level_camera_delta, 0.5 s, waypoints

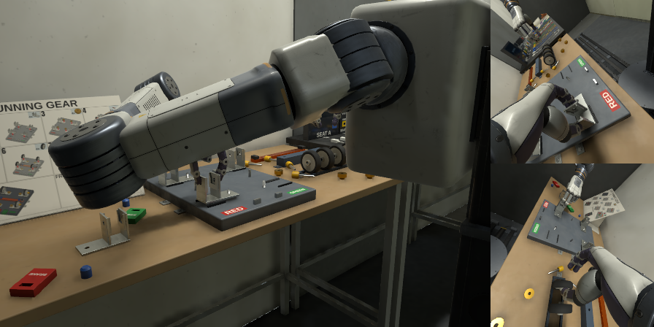R 239 172 1124, 0 100 1, -94 0 -33, 42, tips 15 18 124, 24 75 125, 6 75 125, -10 40 66, -22 39 60. L -90 250 838, -1 100 0, -78 0 -62, 36, tips 14 -21 124, 23 -71 125, 6 -72 126, -10 -43 56, -22 -42 51. Base. Camera 1164, -1 25 97, 100 2 0

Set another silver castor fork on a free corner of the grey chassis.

R500500500500500500501t500500500i500500500m500500500r500500500l500500499 L500507500500500500485t504469491i498516496m499517494r500501500l501501501
